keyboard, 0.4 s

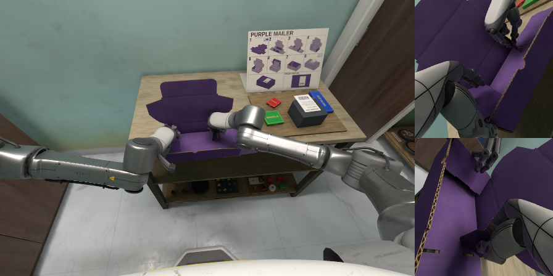R 35 615 510, -3 94 35, -93 -16 34, 0, tips 18 45 132, 18 57 135, 7 49 68, -11 47 60. L -147 581 401, -12 96 25, -36 19 -91, 85, tips 12 -11 133, 25 -107 135, 6 -116 137, -12 -75 128. Base. Head -5 52. Camera 1476, 0 79 61, 100 0 0

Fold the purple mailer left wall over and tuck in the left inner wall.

L> a9 s4 k1 e15 j1 x2
